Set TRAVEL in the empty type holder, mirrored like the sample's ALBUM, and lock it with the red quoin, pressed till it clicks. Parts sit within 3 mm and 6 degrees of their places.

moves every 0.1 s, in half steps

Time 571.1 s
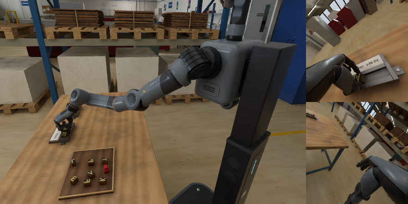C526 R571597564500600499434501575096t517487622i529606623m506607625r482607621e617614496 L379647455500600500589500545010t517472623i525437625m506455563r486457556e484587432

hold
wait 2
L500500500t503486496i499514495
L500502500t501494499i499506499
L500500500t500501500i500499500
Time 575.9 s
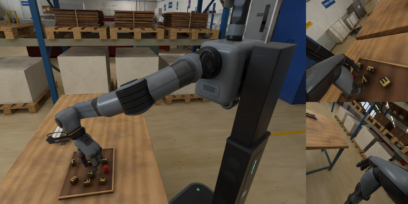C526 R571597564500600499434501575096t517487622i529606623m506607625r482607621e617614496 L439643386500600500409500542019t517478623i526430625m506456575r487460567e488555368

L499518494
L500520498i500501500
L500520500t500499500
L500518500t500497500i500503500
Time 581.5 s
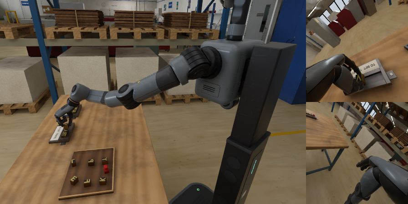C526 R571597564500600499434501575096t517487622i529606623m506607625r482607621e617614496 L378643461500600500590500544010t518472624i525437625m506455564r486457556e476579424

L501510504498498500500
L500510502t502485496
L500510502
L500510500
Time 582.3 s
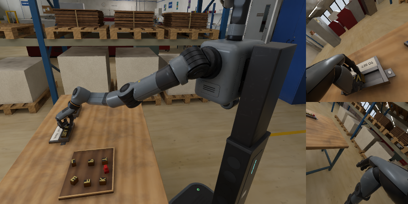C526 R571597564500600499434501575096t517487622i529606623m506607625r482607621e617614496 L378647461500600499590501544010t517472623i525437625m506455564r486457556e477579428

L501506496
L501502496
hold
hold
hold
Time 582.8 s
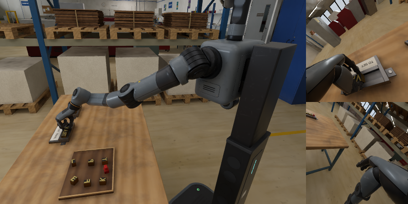C526 R571597564500600499434501575096t517487622i529606623m506607625r482607621e617614496 L378648461500600499590501544010t517472623i525437625m506455564r486457556e477579427

hold
Lt502487497i499513496
L502502498t501495499i500505499
Lt500501500i500499500
L500498500t500501500i500499500
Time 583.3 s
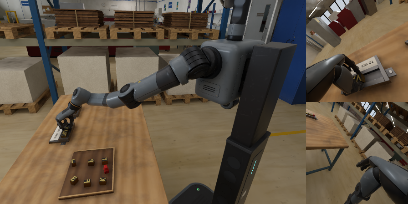C526 R571597564500600499434501575096t517487622i529606623m506607625r482607621e617614496 L378648461500600499590501544012t517474623i525436625m506455564r486457556e477579427

L500486500t500502500i500498500
L501472496500504500500t500502500i500498500
L509458476502518500500t500505500i500495500m500500501r500500501
L521450451502532500500t500503500m500501505r500501505e501494373
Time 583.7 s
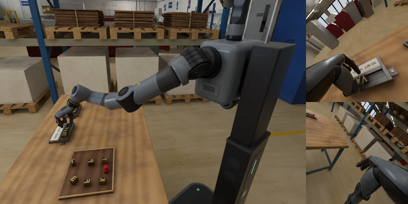C526 R571597565500600499434501575096t517487622i529606623m506607625r482607621e617614496 L380641458500600499593501536017t517477623i525432625m506455564r486457557e477580419

L533456420502550500500m500500506e514480334
L545468397502566500500m500500506r500501505
L552480390500576500500m500500506r500501505
L552486394500580500500m500501505r500501505
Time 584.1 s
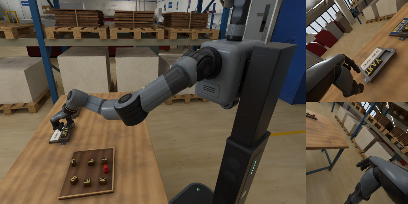C526 R571597564500600499434501575096t517487622i529606623m506607625r482607621e616614497 L390635436499600499599501488019t517478623i526430625m506456572r487459564e483572383

L547494407502578500500
R502502502 L539496419502570500500
L534498426502562500500m500500501
R500500502 L528498435500552500500
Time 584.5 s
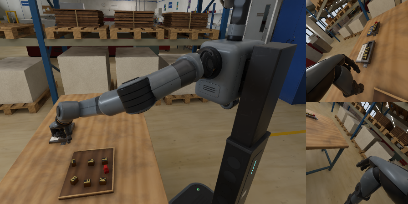C526 R571597564500600499434501575096t517487622i529606623m506607625r482607621e617614496 L399635419500600500581500442018t517478623i526430625m506456575r487459566e489552366

L525498442500548500500
L525498442500548500500e532532475
R498500498 L533500428502556500500e542574475
L541502408500566498500e534572487
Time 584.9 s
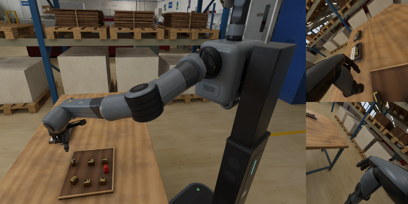C526 R571597564500600499434501575096t517487622i529606623m506607625r482607621e617614496 L405635406499600500553500415018t517478623i526430625m506456575r487459566e495556361

L546504401500572498500e516548501
L548506401502572500500e500526508
R500500502 L545510409502564500500
L539510421500552498500
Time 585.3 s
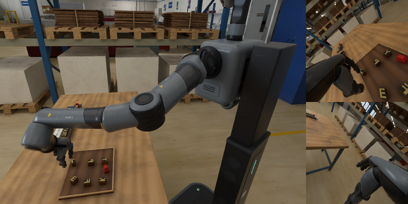C526 R571597564500600499434501575096t517487622i529606623m506607625r482607621e617614496 L415636385499600500506501400019t517478623i526430625m506456575r487459566e497562362

L532514435500538498500
L526518448500528498500
L516522468498518498500
L506520487498508498500
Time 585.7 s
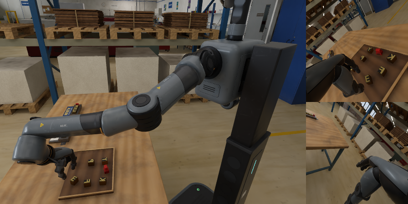C526 R571597564500600499434501575096t517487622i529606623m506607625r482607621e617614496 L419640376500600500487500401019t517478623i526430625m506456575r487459566e495565364

L502514498
hold
L502502500500500500500
hold
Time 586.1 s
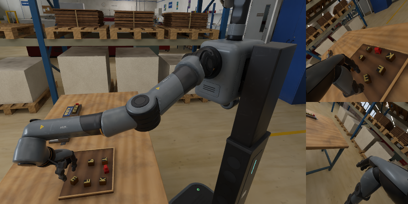C526 R571597564500600499434501575096t517487622i529606623m506607625r482607621e617614496 L420641376500600500487500401018t517478623i526430625m506456575r487459566e494566366

L500500500
hold
hold
L506504501
L513512502
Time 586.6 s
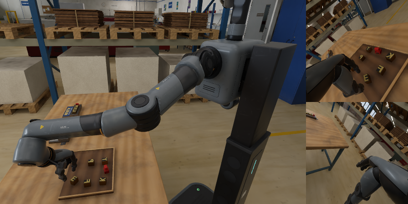C526 R571597564500600499434501575096t517487622i529606623m506607625r482607621e617614496 L420641376500600500487500401018t517478623i526430625m506456575r487459566e495566365

L515516501
L510518500
L506520501
L502520502t500499500
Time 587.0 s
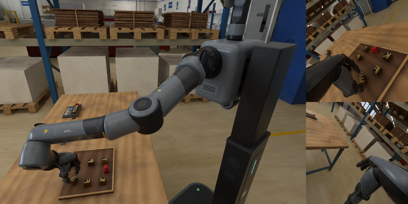C526 R571597564500600499434501575096t517487622i529606623m506607625r482607621e617614496 L422645376500600500487500401018t517478623i526430625m506456575r487459566e496567365

L500520502
L500518502t500498500i499504499
L500512500t500496500i499507499
L500508500t500496500
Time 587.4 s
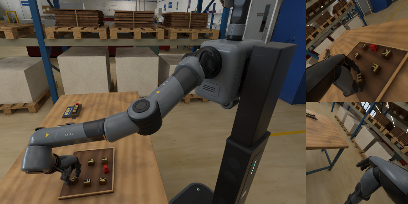C526 R571597564500600499434501575096t517487622i529606623m506607625r482607621e617614496 L422649376500600500487500401015t517476623i525433625m506456575r487459566e495570367

Lt500496500i500504500
Lt500501500i500499500
Lt501495499i500505499m500500499
Lt501489497i499511496m500500497r500500497
